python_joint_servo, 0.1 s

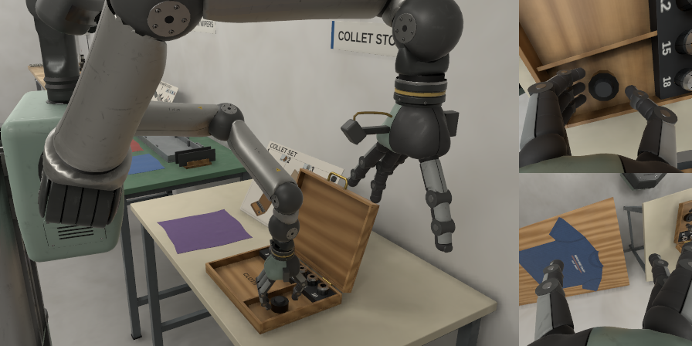R joints -16 146 13 84 -83 54 12, 481 -470 526, 0 0 -100, 0 100 0, 126, tips 0 -76 145, 23 103 129, 0 74 147, -23 103 129. L joints 86 6 -119 82 -69 -4 -22, 513 63 43, 4 17 -99, 99 -16 1, 60, tips 0 40 144, 23 -37 147, 0 -39 147, -23 -38 146. Torso joints 833. Base. Camera 119 -951 788, 30 89 -34, 95 -32 -1
right.servo_j([-0.282, 2.551, 0.225, 1.463, -1.456, 0.944, 0.218])
right.gripper.move(0.126)
right.move_thumb(0.000, -0.076, 0.145)
right.move_index(0.023, 0.103, 0.129)
right.move_middle(0.000, 0.074, 0.147)
right.move_ring(-0.023, 0.103, 0.129)
left.servo_j([1.506, 0.104, -2.075, 1.429, -1.210, -0.073, -0.381])
left.gripper.move(0.060)
left.move_thumb(0.000, 0.040, 0.144)
left.move_index(0.023, -0.037, 0.147)
left.move_middle(0.000, -0.039, 0.147)
left.move_ring(-0.023, -0.038, 0.146)
torso.move(0.833)
base.move(0.000, 0.000, 0.000)

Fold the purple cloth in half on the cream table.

right.servo_j([-0.281, 2.551, 0.225, 1.464, -1.456, 0.944, 0.218])
right.move_thumb(0.000, -0.075, 0.145)
left.servo_j([1.565, 0.122, -2.031, 1.497, -1.269, -0.044, -0.346])
left.gripper.move(0.061)
left.move_thumb(0.000, 0.040, 0.145)
left.move_middle(0.000, -0.038, 0.147)
left.move_ring(-0.023, -0.039, 0.146)
